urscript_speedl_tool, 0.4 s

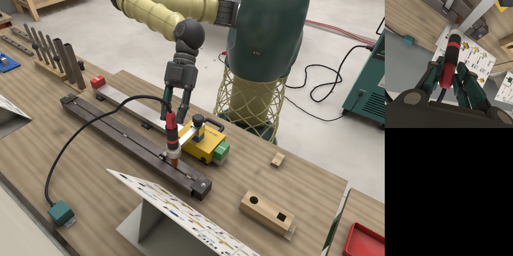R -49 491 532, -20 72 -67, 95 -2 -30, 30. Base. Camera 1611, 1 71 70, 100 -1 0

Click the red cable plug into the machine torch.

speedl(in_tool([0.000, -0.001, 0.000, -0.01, 0.00, 0.01]), a=5)
rq_move(149)
set_base([0.000, 0.000, 0.000])
